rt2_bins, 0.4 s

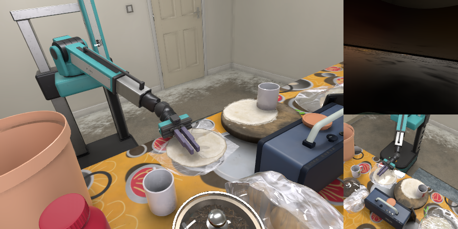R 855 255 787, 99 -5 -14, 5 100 0, 13. Camera 1330 -21 1246, -79 35 -50, 47 87 -12

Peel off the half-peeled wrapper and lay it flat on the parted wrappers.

0 120 125 130 128 128 128 230
